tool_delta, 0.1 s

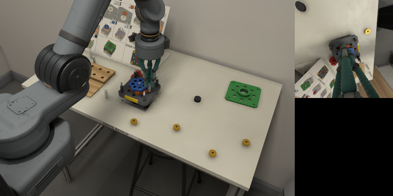R 9 677 800, 0 100 0, -6 0 -100, 11. Base. Camera 781, 0 69 73, 100 0 0

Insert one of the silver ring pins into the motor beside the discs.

R500500507500500500497
